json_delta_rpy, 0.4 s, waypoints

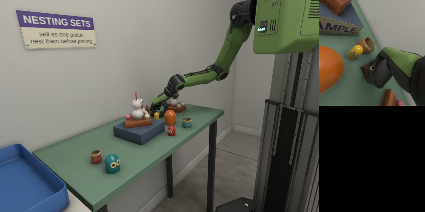R 394 -433 15, -10 -24 -97, 88 -48 3, 3, tips 18 33 105, 18 59 106, 6 43 71, -10 41 63. Base. Camera 726 524 376, -32 -90 -29, -94 34 -5

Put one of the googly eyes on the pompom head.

{"arm": {"position": {"x": 3.3, "y": 21.9, "z": 37.4}, "rotation": {"roll": 3.2, "pitch": -3.8, "yaw": -7.2}, "grip": 0.00, "thumb": {"thumb_x": 0.0, "thumb_y": 6.6, "thumb_z": -1.8}, "index": {"index_x": 1.0, "index_y": -6.9, "index_z": -1.9}, "middle": {"middle_x": 0.1, "middle_y": 0.1, "middle_z": -5.0}, "ring": {"ring_x": 0.0, "ring_y": 0.0, "ring_z": -3.6}}}
